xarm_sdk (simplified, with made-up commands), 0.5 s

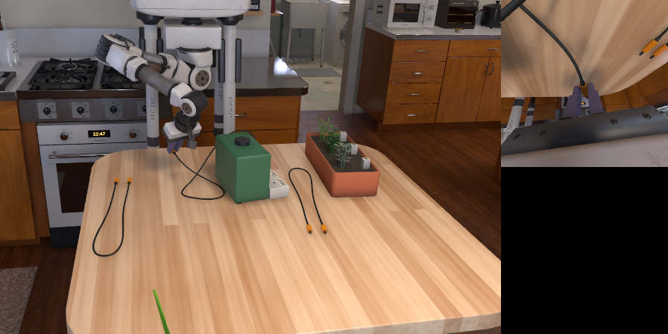R 567 -99 90, -50 -26 -82, 46 -89 0, 13. Base. Camera 2189 -178 737, -90 19 -40, 19 98 4
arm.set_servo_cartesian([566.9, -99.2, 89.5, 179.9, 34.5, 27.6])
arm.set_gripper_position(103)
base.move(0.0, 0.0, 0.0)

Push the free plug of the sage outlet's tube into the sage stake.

arm.set_servo_cartesian([587.5, -1.1, 164.6, 179.9, 20.1, 17.0])
arm.set_gripper_position(10)
